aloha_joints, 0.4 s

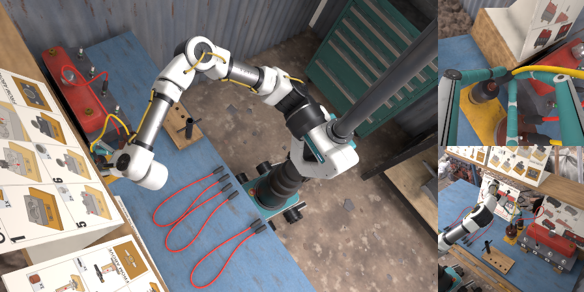R joints 129 28 -126 82 -112 90 5, 732 -330 204, 43 -70 -57, -78 -61 15, 11, tips 0 -14 198, 5 8 197, -8 8 197. Torso joints 275. Camera 664 140 1218, -29 -28 -91, -87 47 13
[2.249, 0.483, -2.201, 1.434, -1.955, 1.579, 0.096, 0.06, 0.000, -0.014, 0.198, 0.005, 0.008, 0.197, -0.008, 0.008, 0.197, 0.275]

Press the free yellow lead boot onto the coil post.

[2.233, 0.479, -2.207, 1.434, -1.960, 1.573, 0.083, 0.22, 0.000, 0.017, 0.185, -0.027, -0.015, 0.178, 0.025, -0.015, 0.178, 0.275]
